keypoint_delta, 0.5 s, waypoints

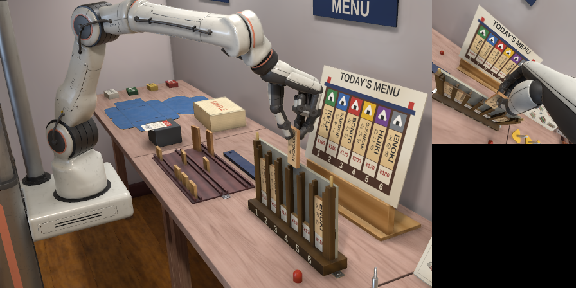R 158 428 1175, 2 100 1, 92 -2 40, 5, tips 22 53 176, 33 79 178, 9 78 178, -14 61 79, -31 60 72. Base. Camera 732, -3 36 93, 100 8 0

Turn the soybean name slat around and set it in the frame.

R499506505513500499504499496t501515495i499494498m500493497r500500500l501500500 B500500500
